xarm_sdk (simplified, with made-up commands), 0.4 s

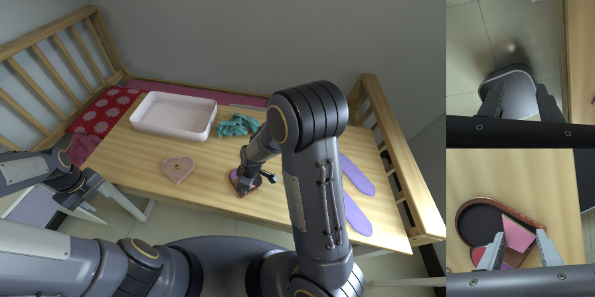R 388 -82 46, 0 0 -100, -92 40 0, 42. L 262 419 161, 0 0 -100, 89 -46 0, 43. Base. Camera 46 4 748, 60 2 -80, 3 -100 0
right.set_servo_cartesian([387.6, -81.5, 45.8, 179.9, -0.1, -113.3])
right.set_gripper_position(328)
left.set_servo_cartesian([261.9, 419.0, 161.3, 179.9, 0.1, 62.6])
left.set_gripper_position(330)
base.move(0.0, 0.0, 0.0)

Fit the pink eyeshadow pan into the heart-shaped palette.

right.set_servo_cartesian([381.7, -74.2, 37.0, 179.9, 0.2, -108.5])
right.set_gripper_position(298)
left.set_servo_cartesian([262.4, 418.9, 161.3, 180.0, 0.1, 62.6])
